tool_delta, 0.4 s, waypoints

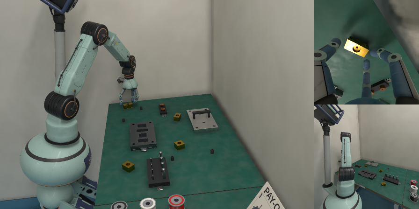R -213 776 1739, 0 100 0, 92 1 39, 56, tips 0 -70 147, 16 10 147, -16 10 147. Base. Camera 817, -3 42 91, 100 7 0

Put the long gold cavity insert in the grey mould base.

R500500513500499500499t500501500i500500500m500500500 B500500500
